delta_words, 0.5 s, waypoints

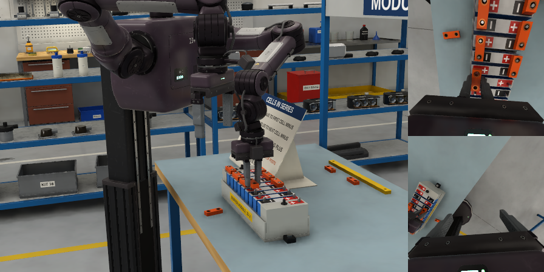R 13 273 1180, 0 100 0, -52 0 -85, 110. L 122 513 1502, 0 100 0, 96 0 27, 19. Base. Camera 638, -1 24 97, 100 3 0

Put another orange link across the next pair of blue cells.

R right 0 L right 1 down 1 away 2 close 19 B500500500
